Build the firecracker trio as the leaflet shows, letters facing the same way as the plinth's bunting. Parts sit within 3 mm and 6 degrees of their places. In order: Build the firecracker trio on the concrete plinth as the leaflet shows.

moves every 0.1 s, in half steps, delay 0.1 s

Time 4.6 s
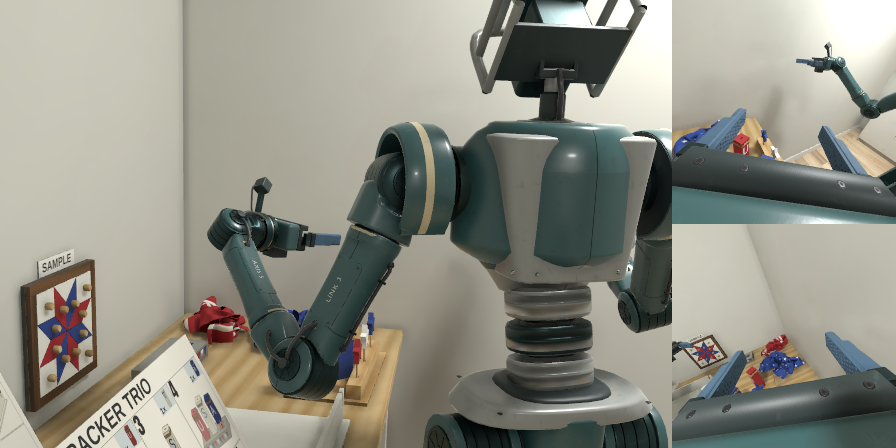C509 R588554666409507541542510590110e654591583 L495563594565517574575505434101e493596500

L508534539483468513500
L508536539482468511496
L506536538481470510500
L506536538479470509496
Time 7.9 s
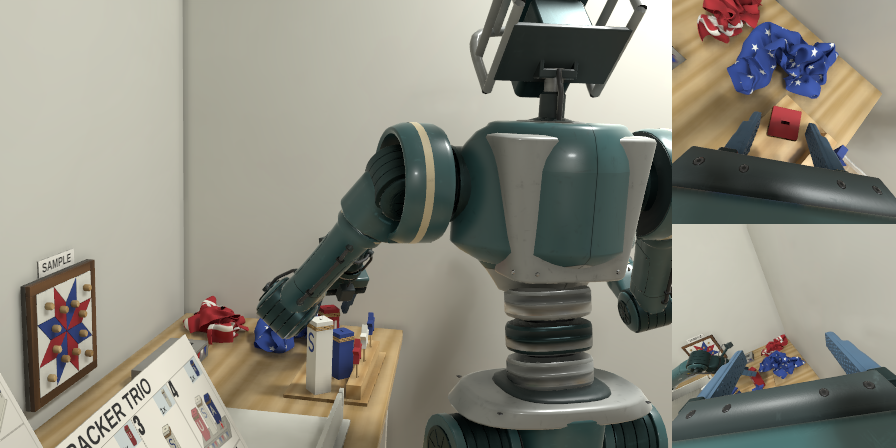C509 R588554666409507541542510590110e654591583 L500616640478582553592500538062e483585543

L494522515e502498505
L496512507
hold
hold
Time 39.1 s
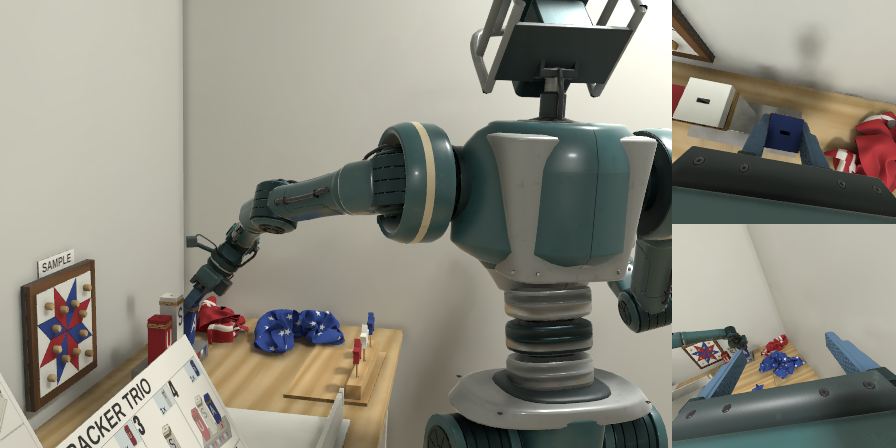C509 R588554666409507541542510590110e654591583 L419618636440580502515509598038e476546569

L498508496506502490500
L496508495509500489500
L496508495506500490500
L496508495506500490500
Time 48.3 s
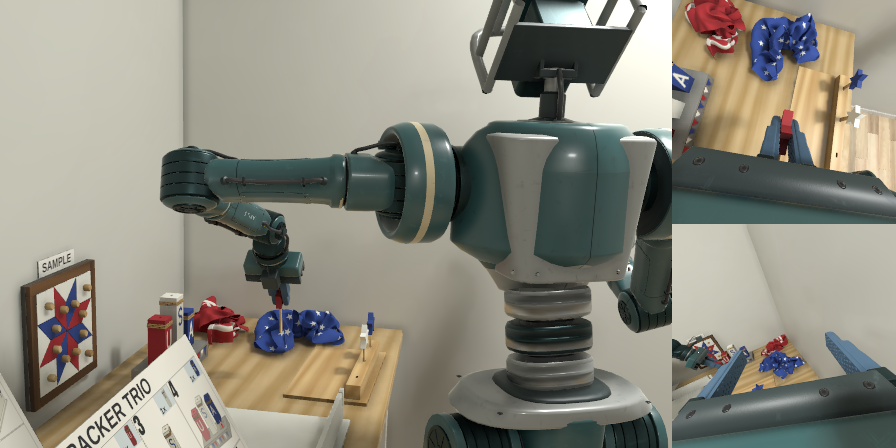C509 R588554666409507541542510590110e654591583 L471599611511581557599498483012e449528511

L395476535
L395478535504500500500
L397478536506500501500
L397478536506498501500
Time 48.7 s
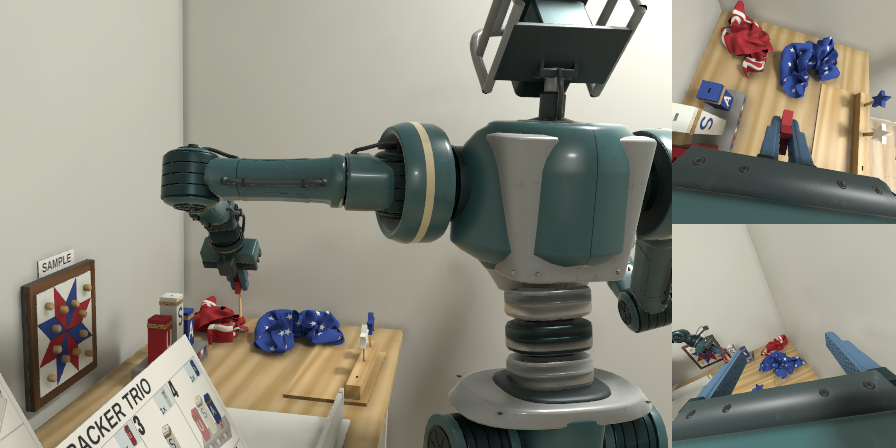C509 R588554666409507541542510590110e654591583 L449594619511579561599498484012e449528514

L398480534506498501500e500498541
L407490530504500500500e503500548
L420500528504500500500
L448516519
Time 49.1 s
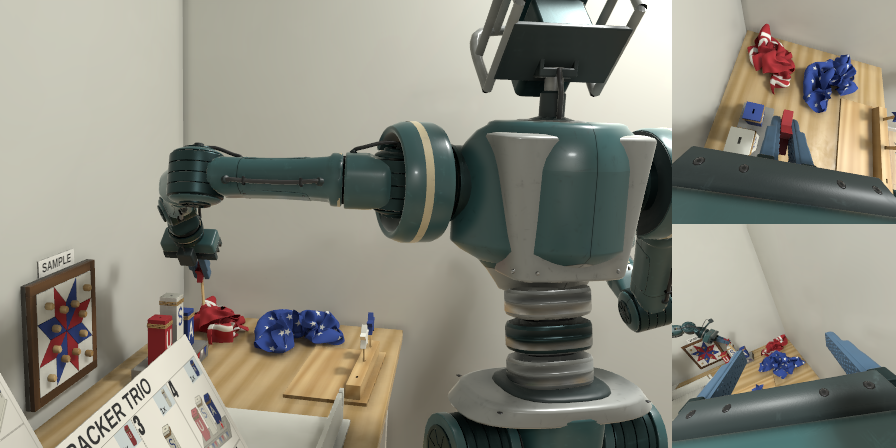C509 R588554666409507541542510590110e654591582 L429592625511576564599498484012e449528524

L472522509502498501500
L489516503
hold
hold
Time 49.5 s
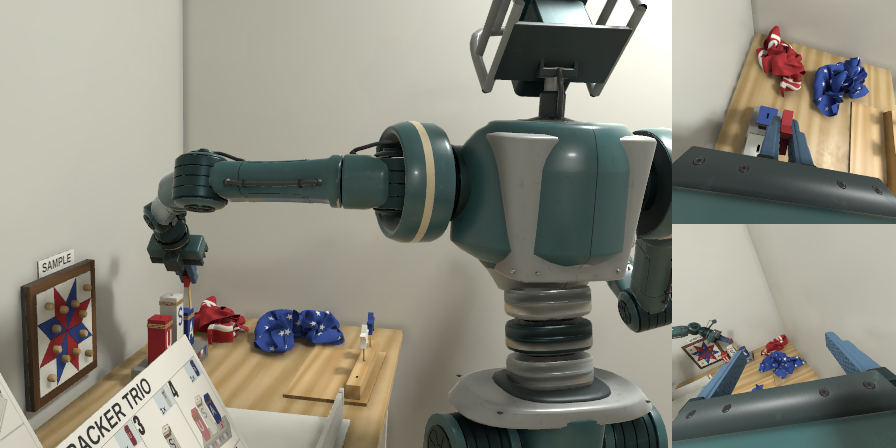C509 R588554666409507541542510590110e654591582 L425595627511576564599499485012e450530527

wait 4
L499500502
L495500504
L493502508
L492502509
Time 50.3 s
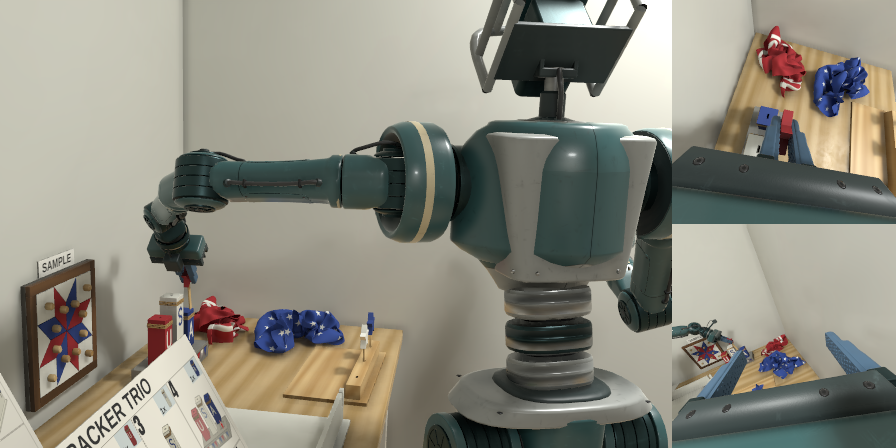C509 R588554666409507541542510590110e654591582 L425595627511576564599499485012e450531528

L492502509
L492502509
L494502510
L492502509
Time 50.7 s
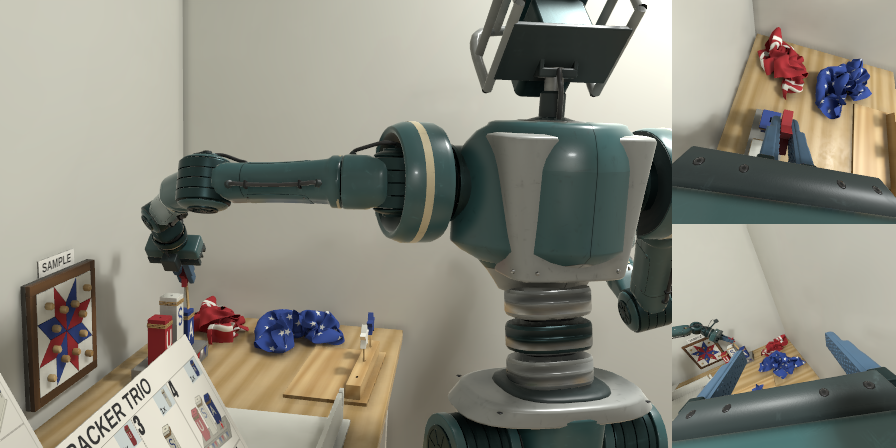C509 R588554666409507541542510590110e654591582 L423596629511576564599499485012e451532531

L493502508
L493502508
L491502508
L492502509
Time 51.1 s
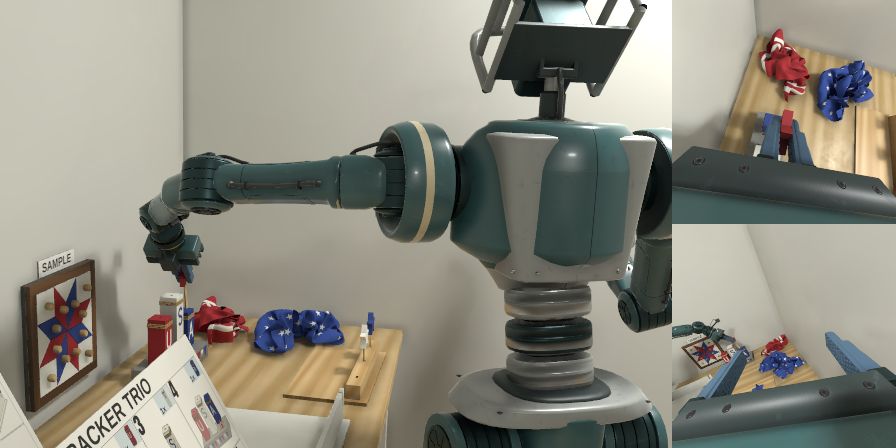C509 R588554666409507541542510590110e654591582 L422596631511576564599499485012e452533534

L492500509
L492500509
L492502509
L493504508
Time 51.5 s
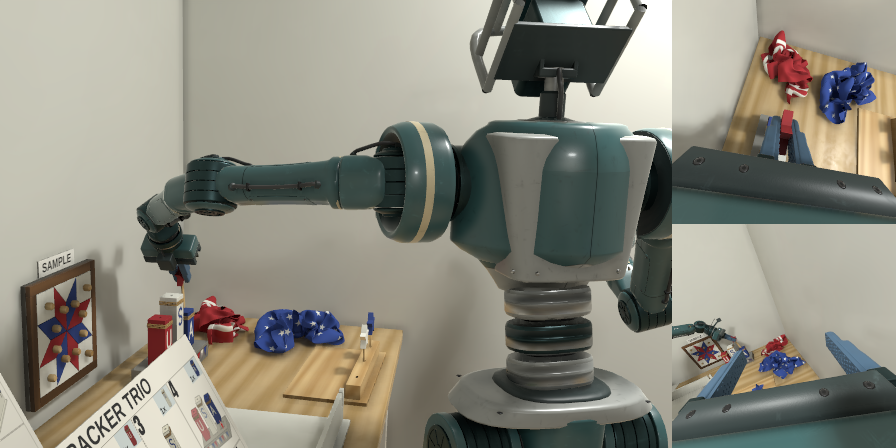C509 R588554666409507541542510590110e654591582 L420596633511576564599499485012e453534537

L496508502
L500510500
L501508498
L499506497
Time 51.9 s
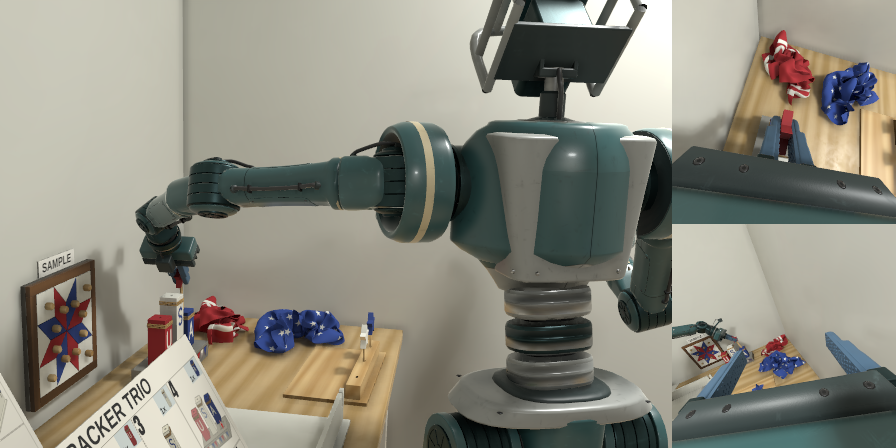C509 R588554666409507541542510590110e654591582 L419598634511576564599499485012e453535538

L500504500497502501500
L501504503492502502500
L502506508489500503500
L501506507487500502500
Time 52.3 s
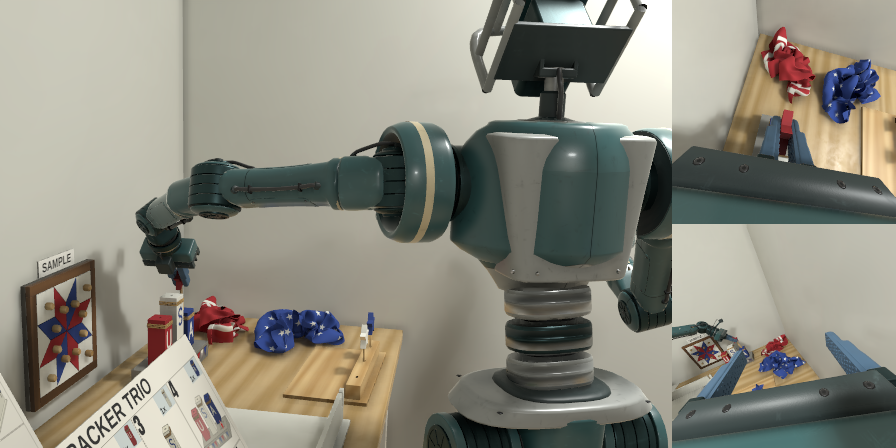C509 R588554666409507541542510590110e654591582 L419599634510578562599499484012e454535541

L501508507487500502500
L501508507487500502500
L502508508487500502500
L501506507489500503500
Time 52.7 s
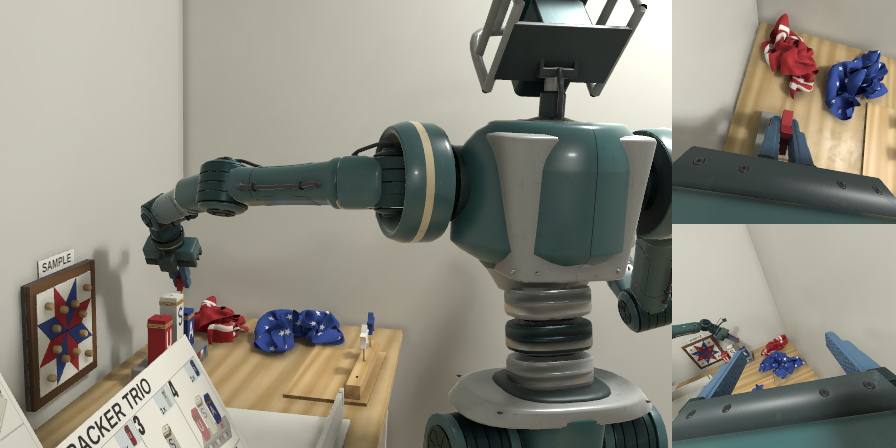C509 R588554666409507541542510590110e654591582 L420601636509584554599499484012e457535548

L500508504
L500510500
L501512498
L500512500
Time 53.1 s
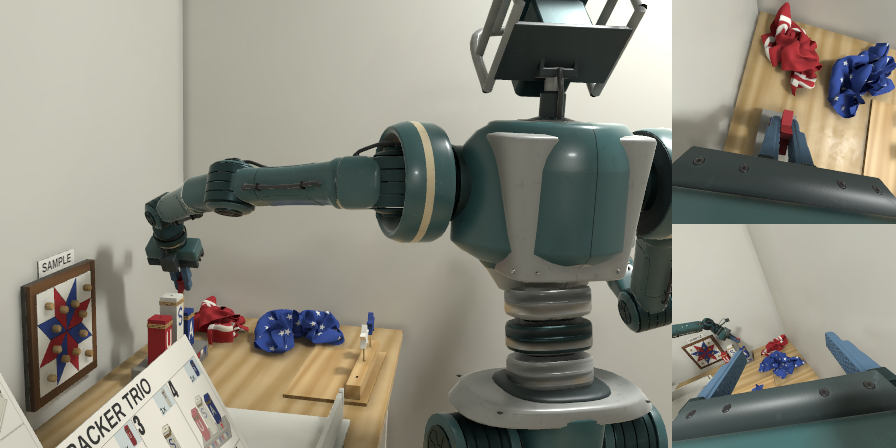C509 R588554666409507541542510590110e654591582 L420603636508586551599500484012e458536550

L500512500
L500512500
L502512501
L502514501
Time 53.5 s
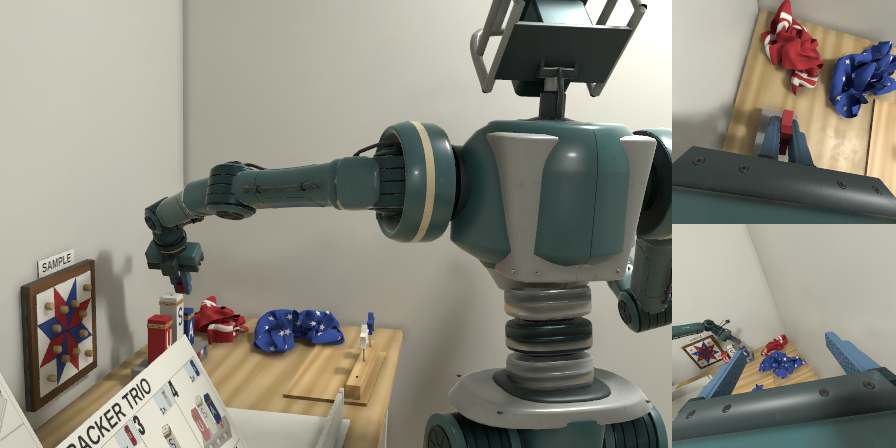C509 R588553666409507541542510590110e654590582 L420604636508585551599500484012e459537551

L500500500
hold
hold
hold
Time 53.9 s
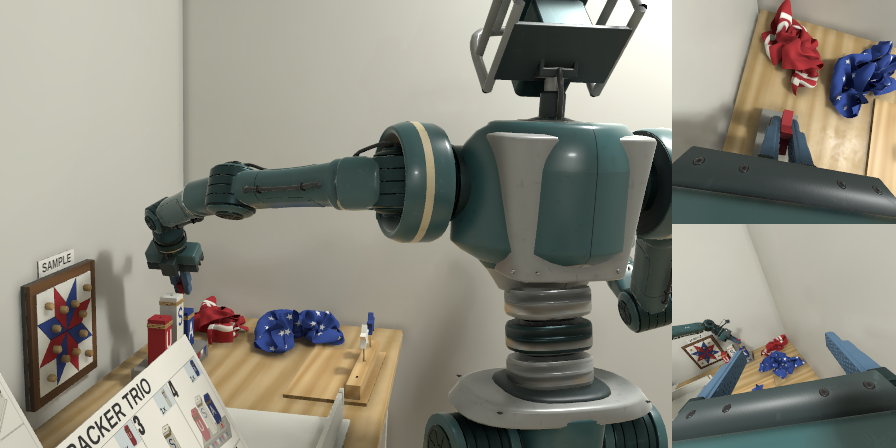C509 R588554666409507541542510590110e654591582 L420604636509586551599500484012e459537551

hold
hold
L500502500498500499520
hold
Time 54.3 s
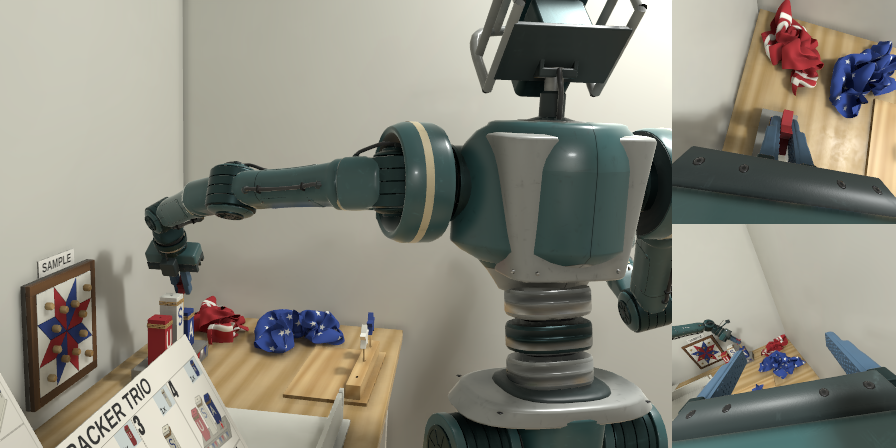C509 R588554666409507541542510590110e654591582 L420605636509586551599500484017e459537551

L502500501
hold
hold
hold
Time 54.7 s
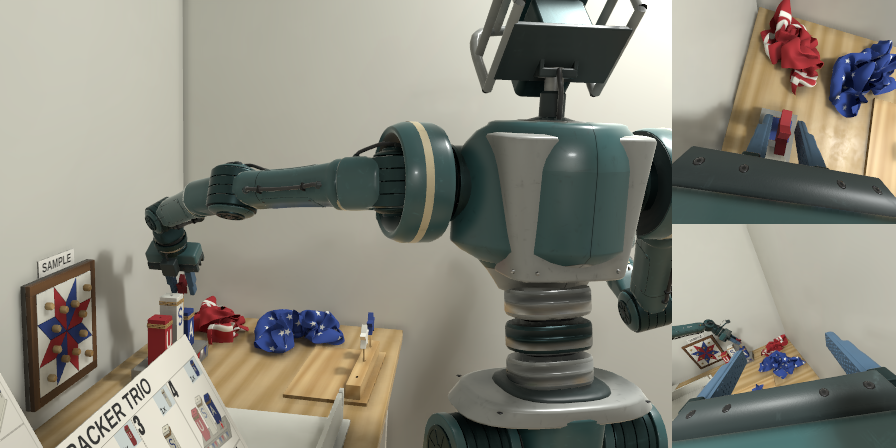C509 R588554666409507541542510590110e654591582 L420605636509586550599499484032e459537551

L498490499
L498472495
L501448489
L506428485
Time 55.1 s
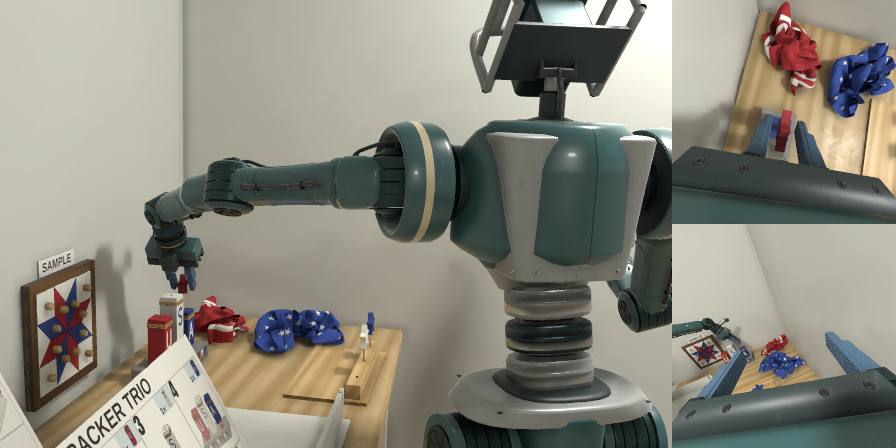C509 R588554666409507541542510590110e654591582 L420599635509586551599499484032e457533548

L528430484502500501500
L563452485503500499500
L592478488504502498503
L605502493504502498500
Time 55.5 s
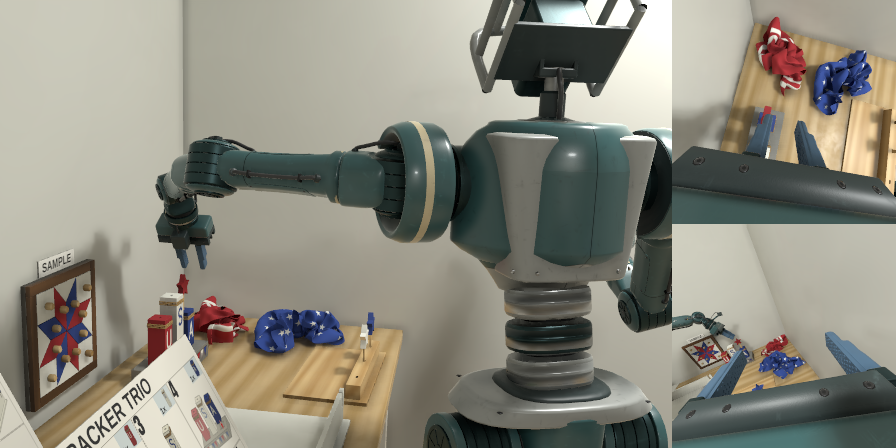C509 R588554666409507541542510590110e654591582 L432588632509585552599500484032e452525535

L610516496504502500500
L612522497503502499500e496492482
L610524496504502498500e499488493
L610524496
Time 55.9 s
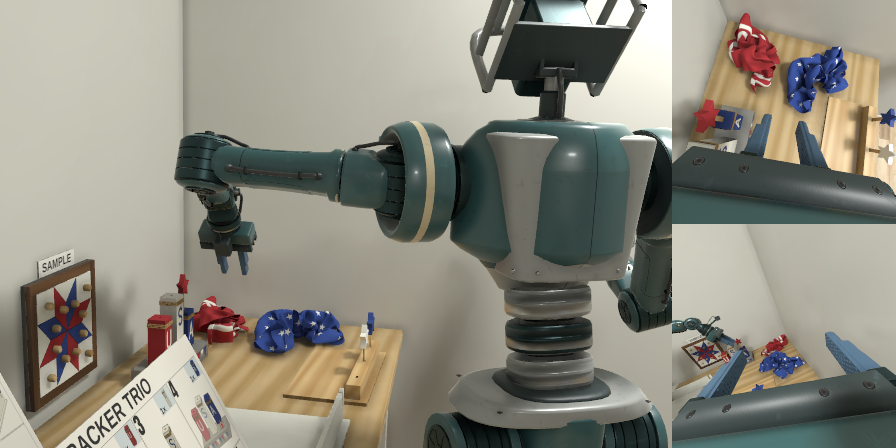C509 R588554666409507541542510590110e654590582 L455592631509583554599500483035e451523530

L610524496504500498500
L610522496505500498500
L610524496505502498503
L610524496
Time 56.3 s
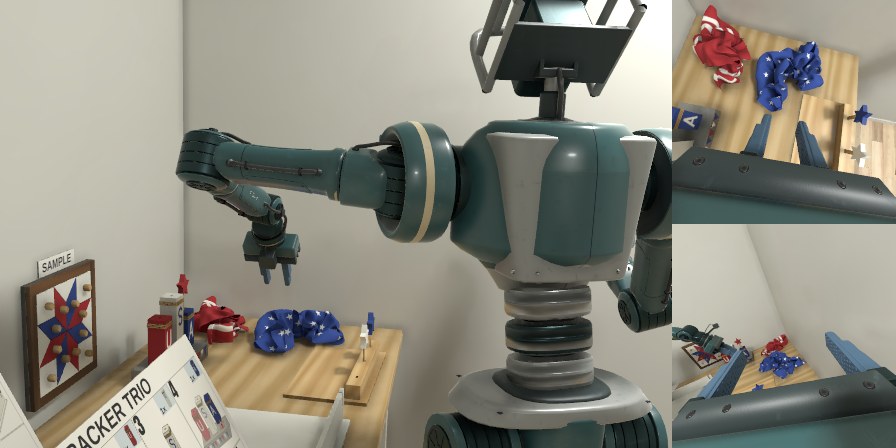C509 R588554666409507541542510590110e654591582 L479597630510582557598500482037e451522533

L609524498503500499500
L609524498503500499500e515514550
L608524497504500498500e519518555
Re500502500 L607524498505500498500e523528557
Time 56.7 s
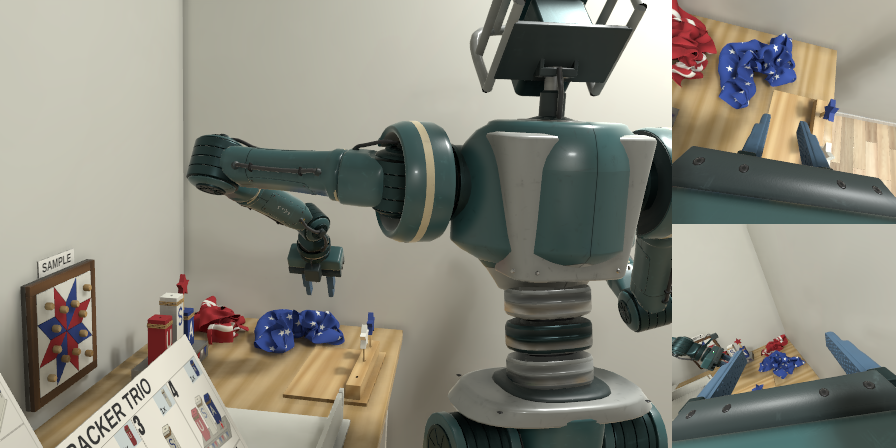C509 R588553666409507541542510590110e654590582 L502602629511581558598500482038e455525543

L600528502505500498503e527536557
L589528505
L569528507
L542524510
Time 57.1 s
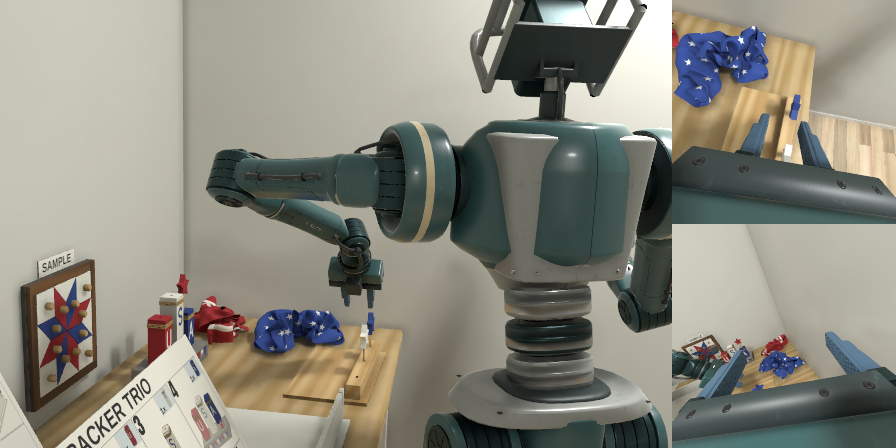C509 R588554666409507541542510590110e654591582 L521608630511579560598500482041e461533555

L520518509502502501500
L508508507
hold
L500500500
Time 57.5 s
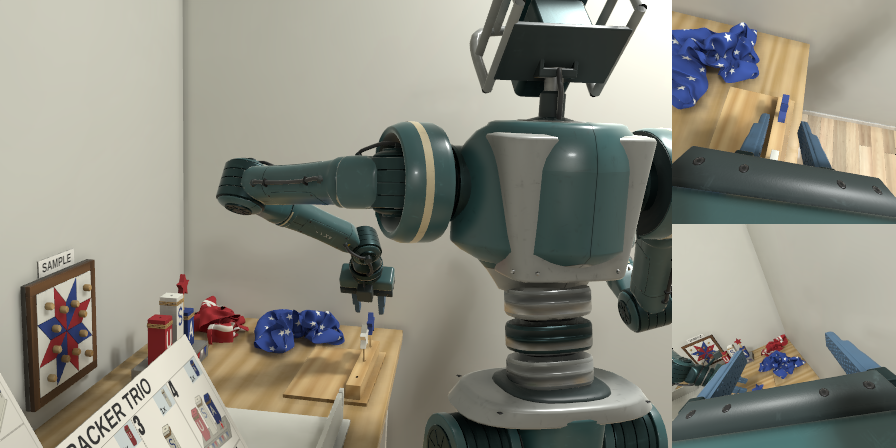C509 R588554666409507541542510590110e654591582 L524611631511579561598500481041e463535558

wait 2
L501512507499500497500
L502524517498500495500
L503534527498500495500
L503538531498500496500e519516523
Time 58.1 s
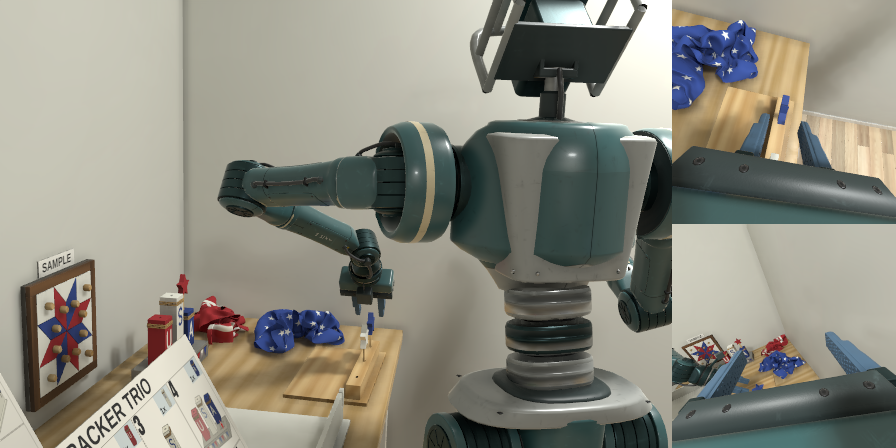C509 R588554666409507541542510590110e654591582 L524614634513579560598498481041e464538559

L506542531e524514527
L507540529
L505530524
L505520516
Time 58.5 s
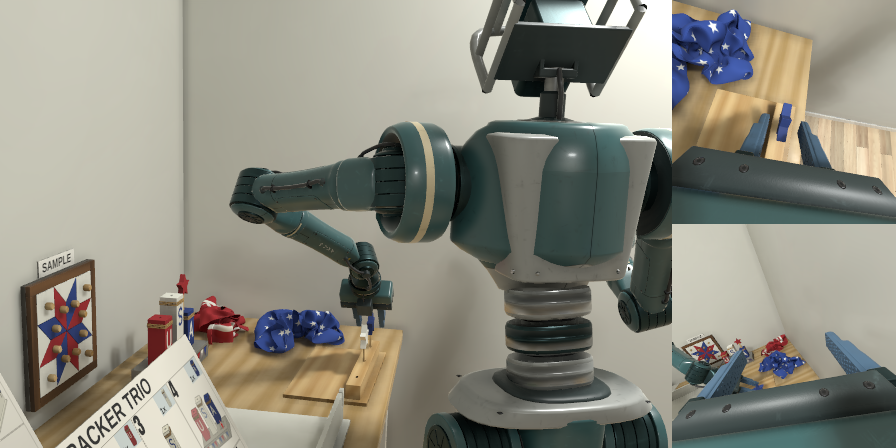C509 R588554666409507541542510590110e654591582 L525623640514579559598496481041e469542565

L502510508
hold
L500500500
L500500500500500500466
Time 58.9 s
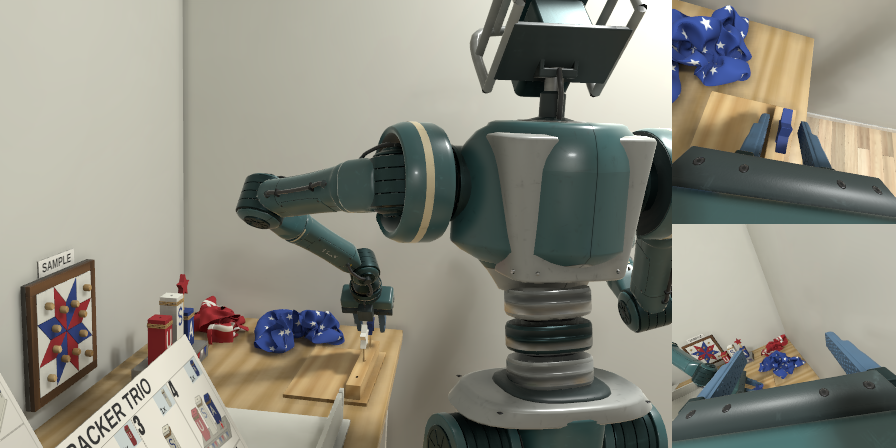C509 R588554666409507541542510590110e654591582 L526625642514579559598496481041e470543565

hold
hold
hold
hold
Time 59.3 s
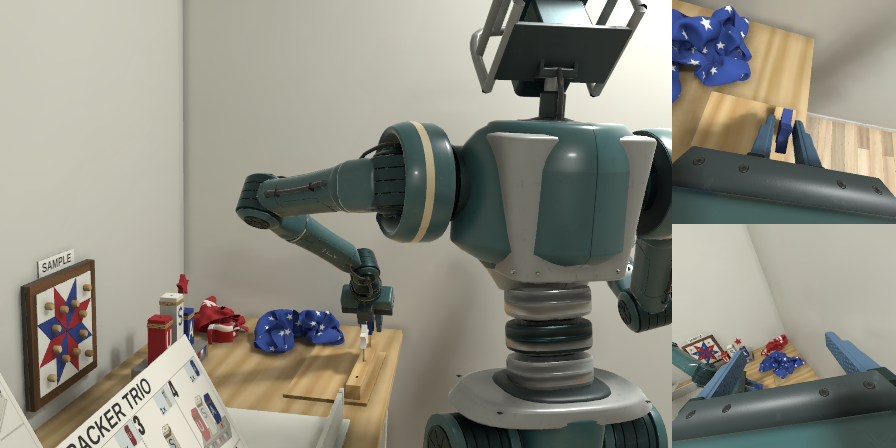C509 R588554666409507541542510590110e654591582 L526625642514579559598496481016e470543565

hold
hold
hold
L500480500
L498460499
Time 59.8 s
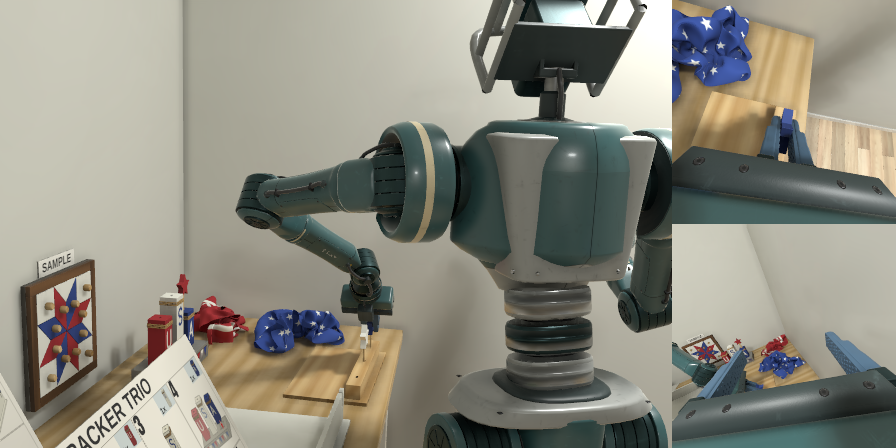C509 R588554666409507541542510590110e654591582 L526624642514579559598497481012e470542565

L488438498e481454489
L469428494503500499500e472444477
L441430487e458450453
L418444479504500500500e449458432
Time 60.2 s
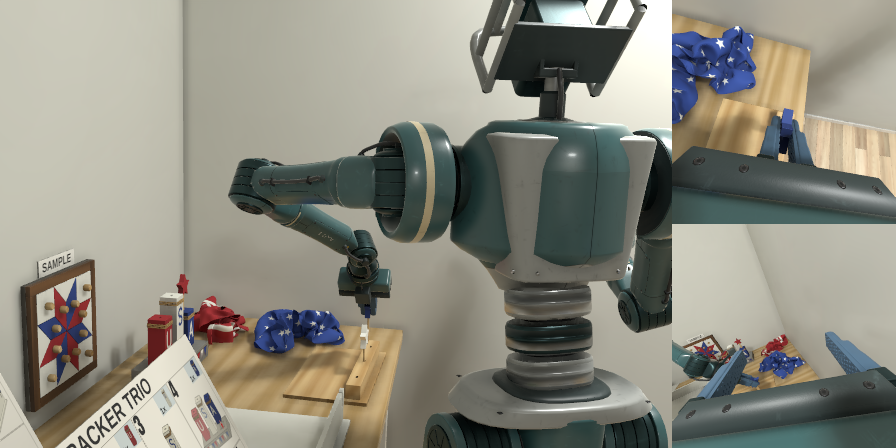C509 R588554666409507541542510590110e654590582 L521611641514578560598497481012e464532559

L401454476e451464424
Re500500500 L396462476504500500500e458466421
L396466476504498500500e466468423
L397468474504498500500e469484418
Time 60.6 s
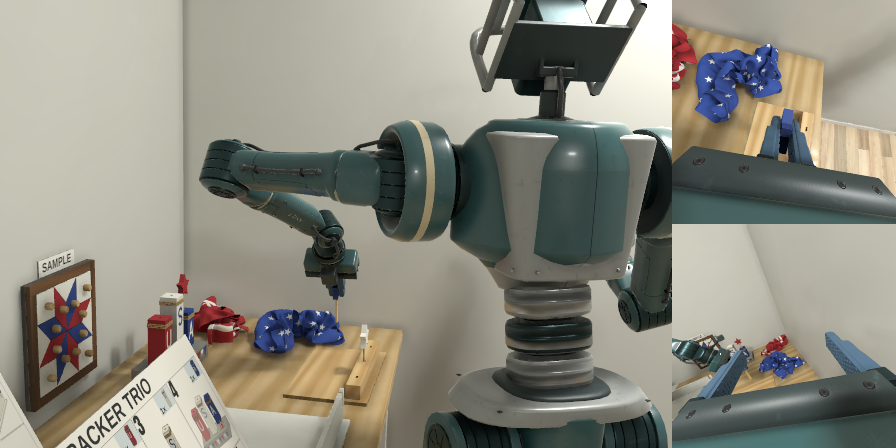C509 R588554666409507541542510590110e654590582 L500601636514576563598497481012e454525543

L397466474505498498500e474494416
L395468475505500498500e482494423
L395468475504500500500e485502425
L396466476503500502500e489510430
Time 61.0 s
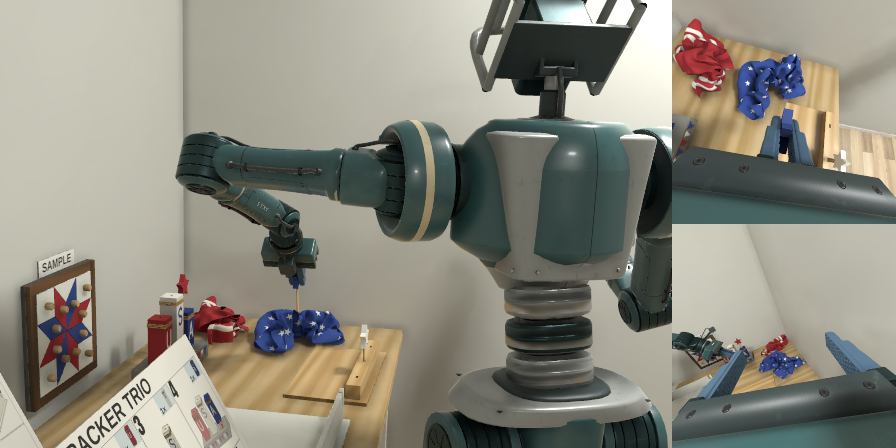C509 R588554666409507541542510590110e654591582 L478594630514574566598497482012e450524526

L397468474503500502500e493508439
L397468474506500501500
L395466475506498501500
L395466475504498500500
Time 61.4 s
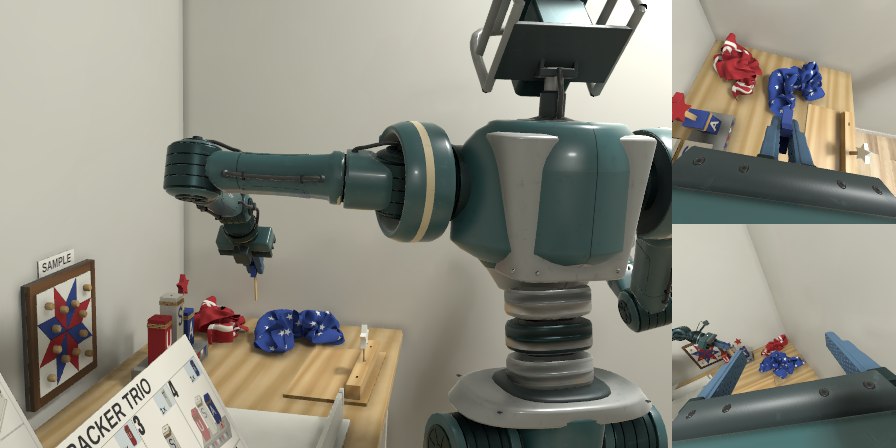C509 R588554666409507541542510590110e654590582 L456587625513571569598498483012e449526514

L397468474504500500500
L399472475504500500500
L407482477504500500500
L421494481504500500500
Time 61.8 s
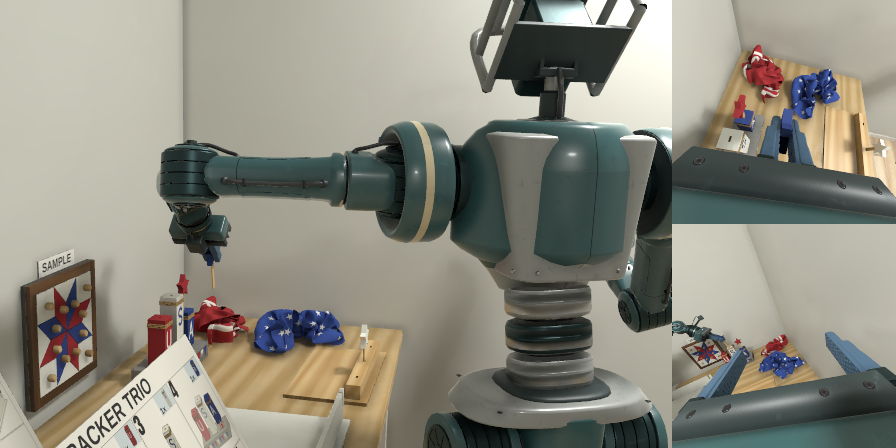C509 R588554666409507541542510590110e654590582 L434580619513569572599499483012e449527510

L447510488
L472520493502500501500
L489514499
hold
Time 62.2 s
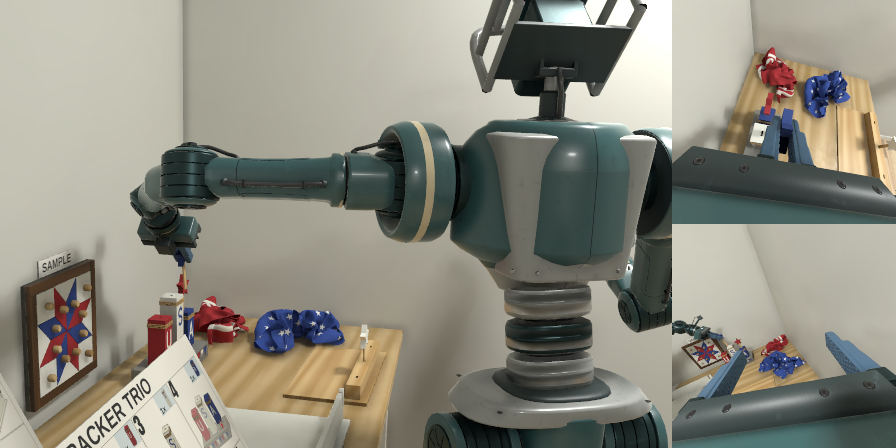C509 R588554666409507541542510590110e654590582 L424582617513567573599499483012e449527511

L500500500
hold
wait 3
L497502501
L493502501
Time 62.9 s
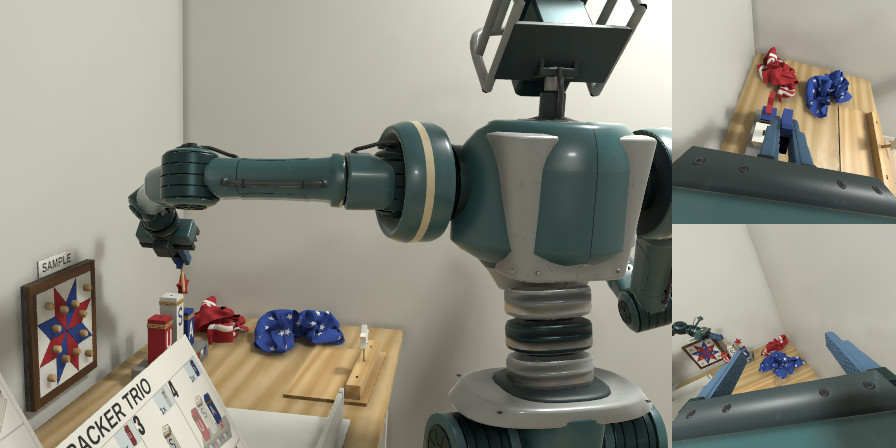C509 R588554666409507541542510590110e654590582 L423582617513567573599499483012e449527512

L492502502
L489502503
L489502503
L489502503
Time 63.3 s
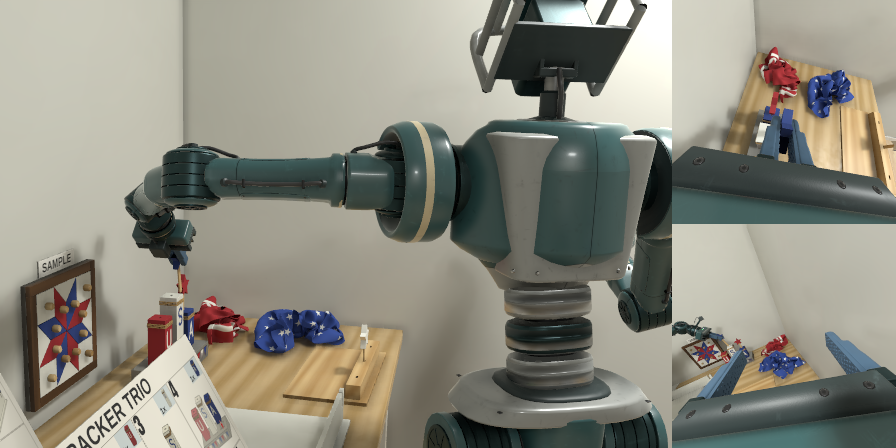C509 R588554666409507541542510590110e654590582 L421583618513567573599499483012e449528513

L488502500
L488502500
L489502503
L489502503
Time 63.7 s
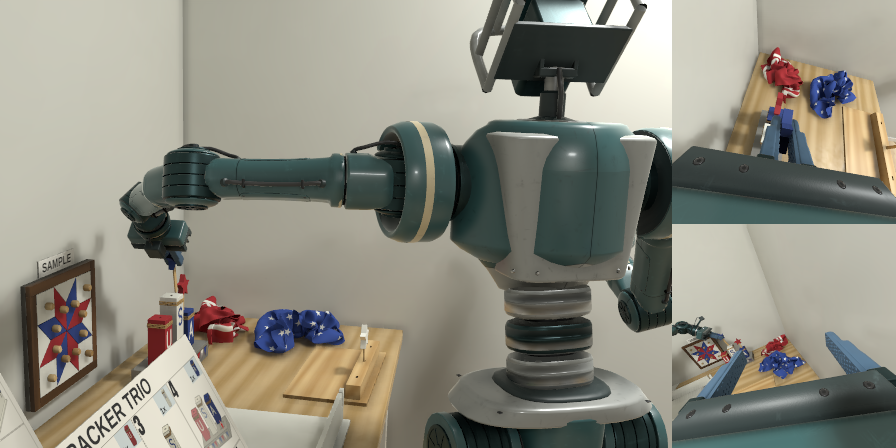C509 R588554666409507541542510590110e654590582 L419583618513567573599499483012e449528515

L490502501
L491504500
L495508502
L497510501
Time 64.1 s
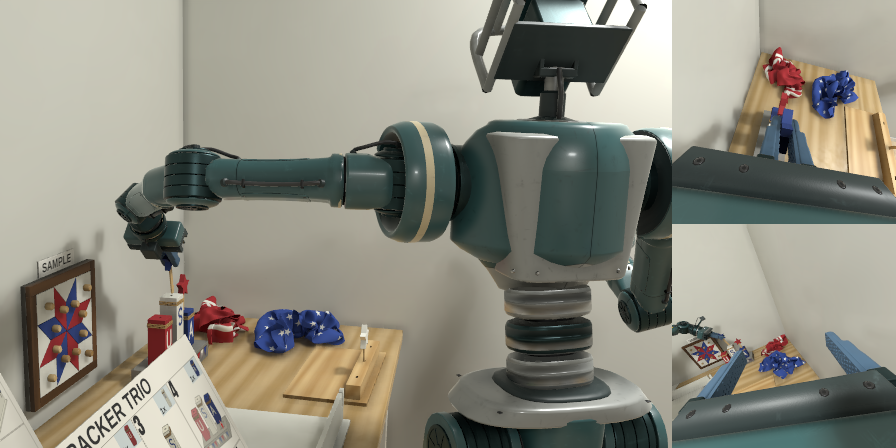C509 R588554666409507541542510590110e654590582 L417584618513567573599499483012e449528517

L499510497
L500506496
L500504500496498500500
L502504505490498501500
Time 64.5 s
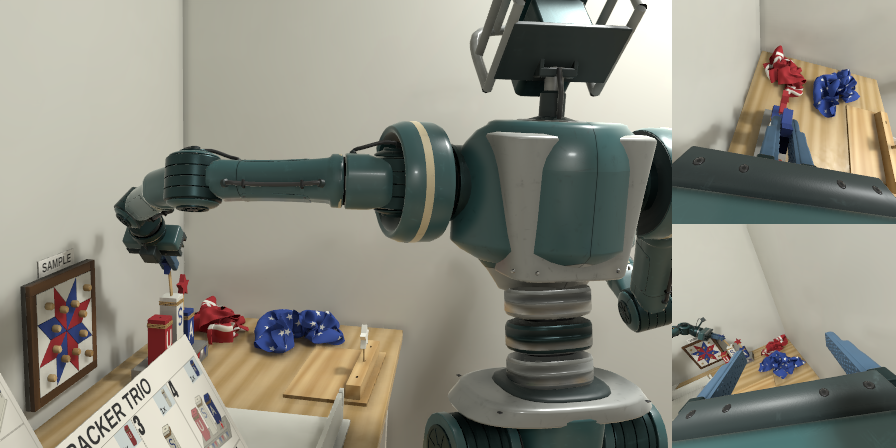C509 R588554666409507541542510590110e654590582 L417586618513568572599499484012e449529517

L501506510487498502500
Re499500502 L502508508487498502500e501488523
L501506507487498502500
L501506507487500502500
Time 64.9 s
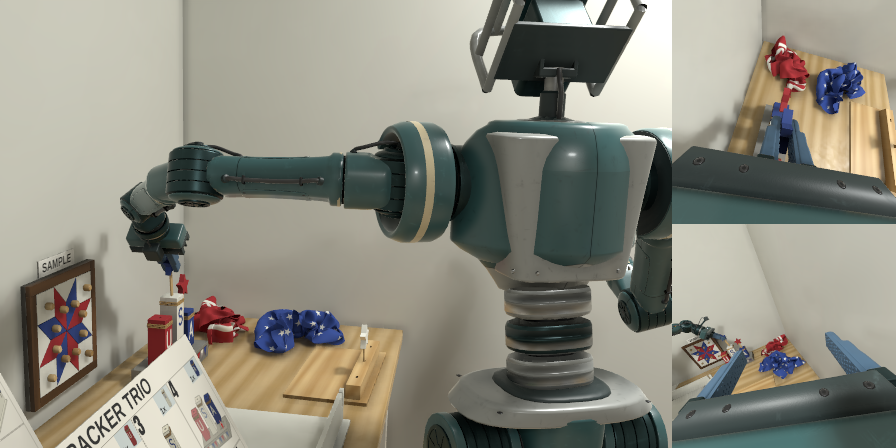C509 R588554666409507541542510590110e654591582 L417587620511574566599499485012e449527521

L501508507487500502500
L501508507489500503500
L501510503
L502512501
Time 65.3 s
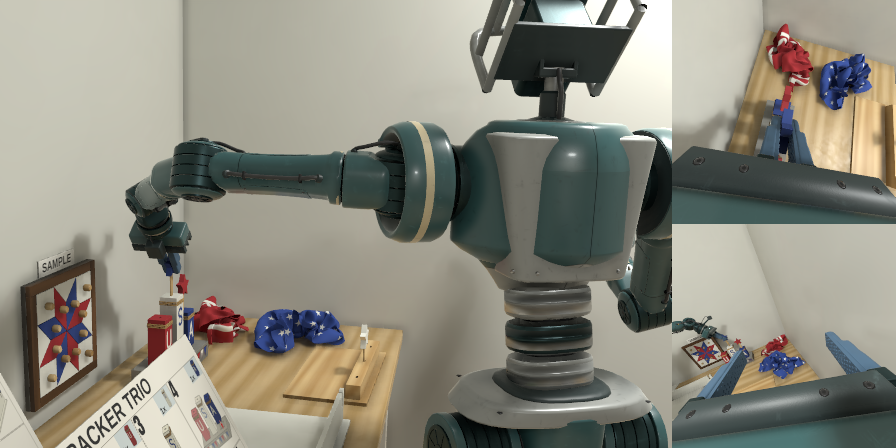C509 R588554666409507541542510590110e653591582 L417589621510579560599500485012e450526526

L500512500
L500510500
L500512500
L500512500
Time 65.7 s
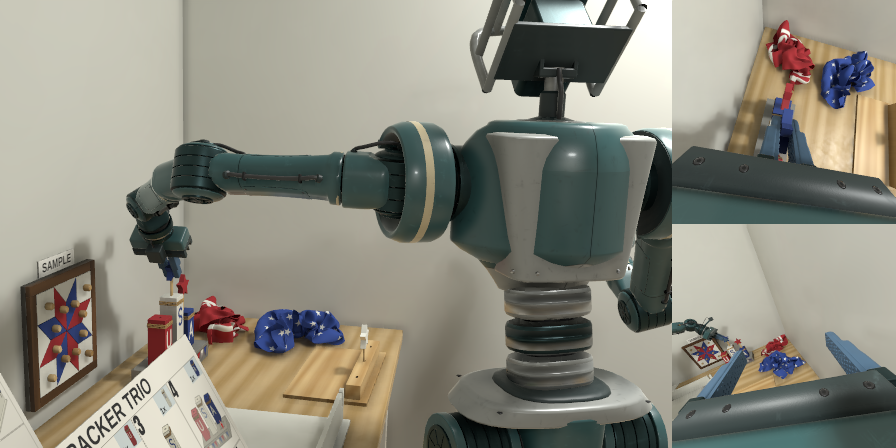C509 R588554666409507541542510590110e653591582 L417592621510579561599500485012e450527526

L500512500
L500500500
hold
hold
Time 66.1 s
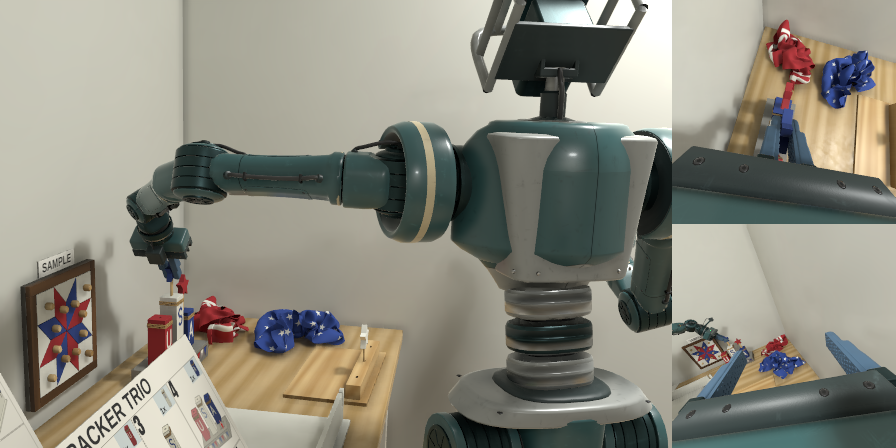C509 R588554666409507541542510590110e653591582 L417592621510579561599500485012e450527526

hold
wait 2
L500500500500500500520
hold
hold
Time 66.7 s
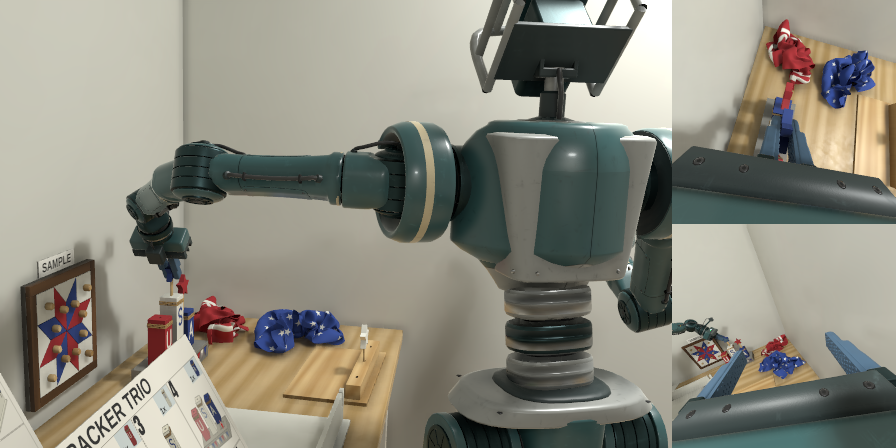C509 R588554666409507541542510590110e653591582 L417592621510579561599500485018e450527526

hold
hold
hold
L500496500
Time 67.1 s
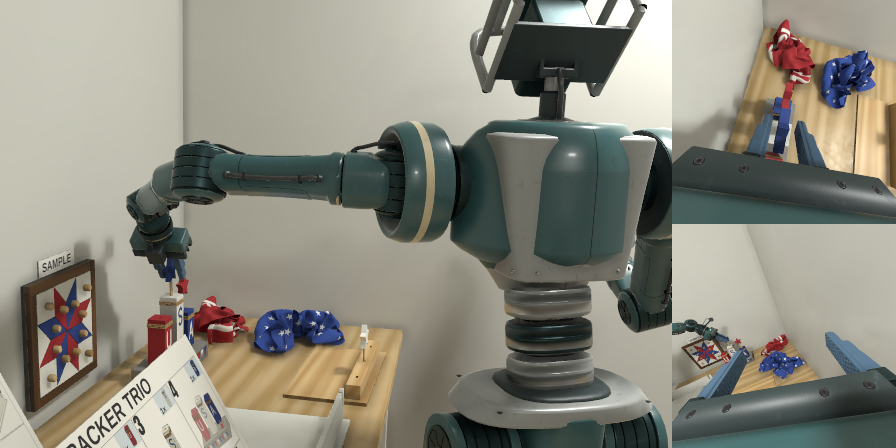C509 R588554666409507541542510590110e654591582 L417592621510579561599500485032e450527526

L500480496
L500460491
L504438484
L519428479
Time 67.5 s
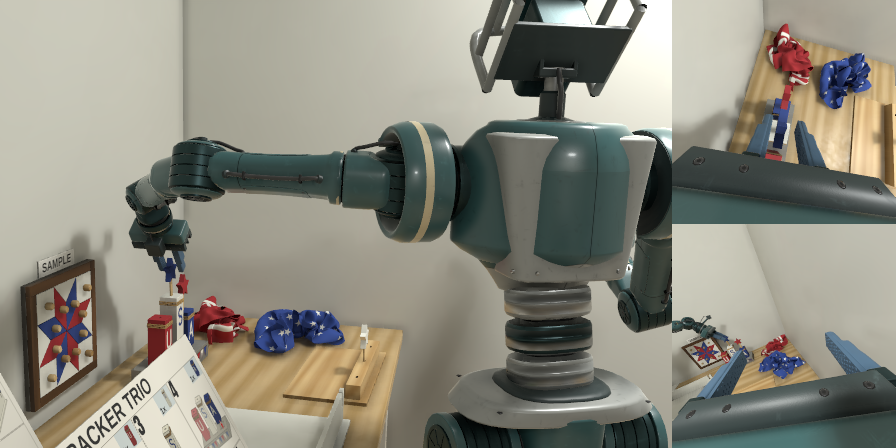C509 R588554666409507541542510590110e653591582 L418584619509579561599500485032e449525522

L554448478
L590482480498502499503
L606510484
L605526489
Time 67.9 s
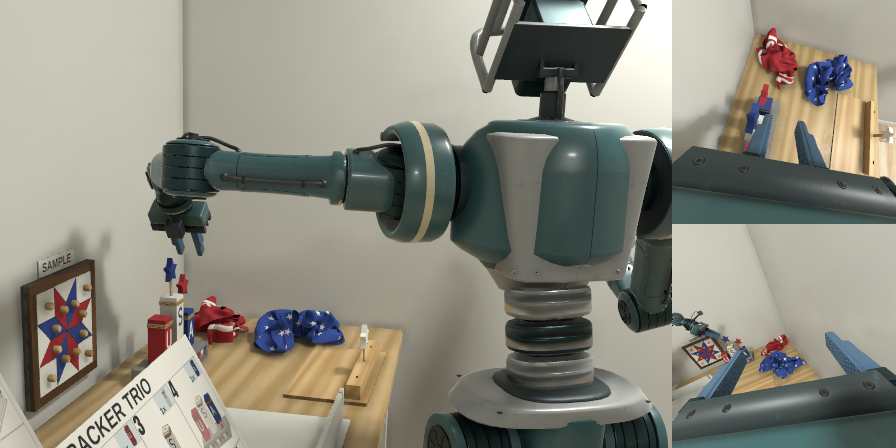C509 R588554666409507541542510590110e653591582 L434578615510579560599500484035e449525510

L607536490
L607538490498502499500
L609536491497502501500
L607536490
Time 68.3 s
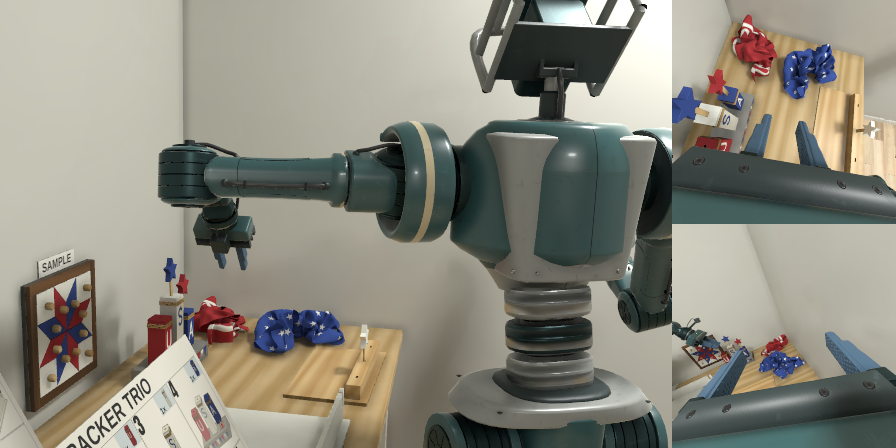C509 R588554666409507541542510590110e653591582 L457585612510580559599500484035e449526506

L606534491498502499503
L604536490e499496522
L606536491e499494534
L607534490e499496546
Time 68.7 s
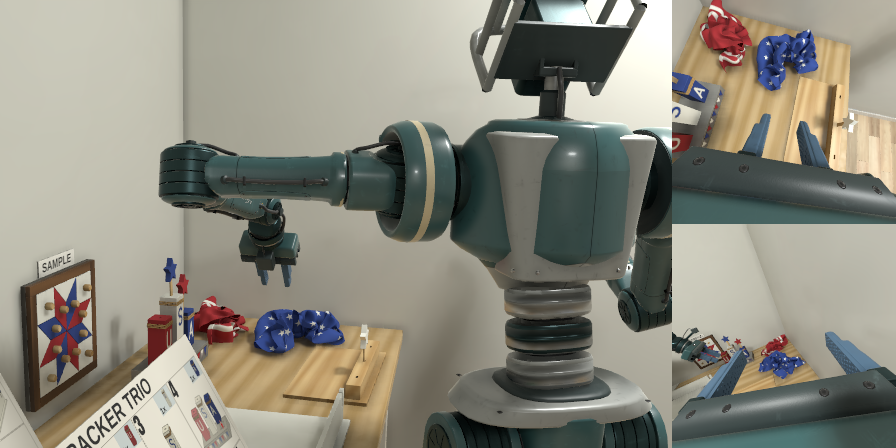C509 R588553666409507541542510590110e653590582 L479593610510581558599500483038e449526511

L607534490498502499500e503498559
L604536490e503502571
L605536493
L602538494498500499503
